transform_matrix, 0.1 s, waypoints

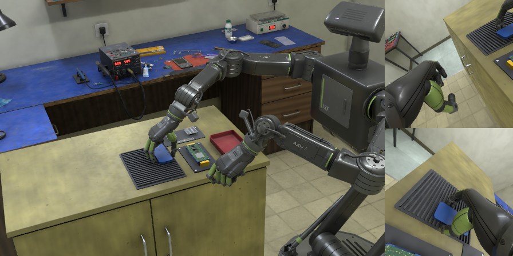R 686 -145 25, 0 1 -100, 100 -1 0, 53, tips 15 13 125, 24 81 126, 7 81 125, -10 43 56, -22 41 51. L 580 125 58, -1 -21 -98, -100 1 1, 29, tips 17 -17 107, 16 -77 107, 6 -44 74, -10 -40 67, -22 -39 60. Base. Camera 1102 1204 918, -32 -81 -49, -92 39 -5
right matrix: 0.010 1.000 0.002 0.686 1.000 -0.010 0.005 -0.145 0.005 0.002 -1.000 0.025; gripper: 0.053; thumb: 0.015 0.013 0.125; index: 0.024 0.081 0.126; middle: 0.007 0.081 0.125; ring: -0.010 0.043 0.056; little: -0.022 0.041 0.051
left matrix: -0.005 -1.000 -0.010 0.580 -0.977 0.007 -0.214 0.125 0.214 0.009 -0.977 0.058; gripper: 0.029; thumb: 0.017 -0.017 0.107; index: 0.016 -0.077 0.107; middle: 0.006 -0.044 0.074; ring: -0.010 -0.040 0.067; little: -0.022 -0.039 0.060
base: 0.000 0.000 0.000

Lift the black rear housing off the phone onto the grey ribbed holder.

right matrix: 0.000 1.000 -0.001 0.687 1.000 0.000 0.000 -0.145 0.000 -0.001 -1.000 0.025; gripper: 0.066; thumb: 0.015 0.008 0.125; index: 0.024 0.086 0.126; middle: 0.006 0.090 0.125; ring: -0.010 0.042 0.060; little: -0.022 0.040 0.055
left matrix: -0.006 -1.000 -0.006 0.580 -0.974 0.007 -0.228 0.126 0.228 0.005 -0.974 0.058; thumb: 0.017 -0.017 0.106; index: 0.016 -0.078 0.108; middle: 0.006 -0.044 0.075; little: -0.021 -0.039 0.060
